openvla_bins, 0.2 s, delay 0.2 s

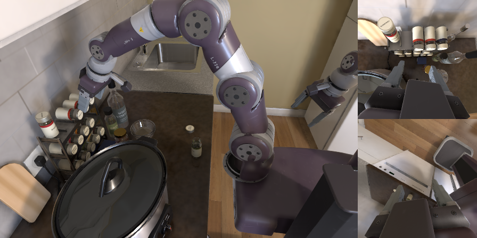R 435 -18 786, -22 58 78, 45 77 -44, 75. L -287 -59 735, -45 56 70, 36 -60 71, 67. Camera 738, -3 -77 -64

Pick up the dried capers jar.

121 130 137 146 103 80 203 167 130 146 129 141 137 182
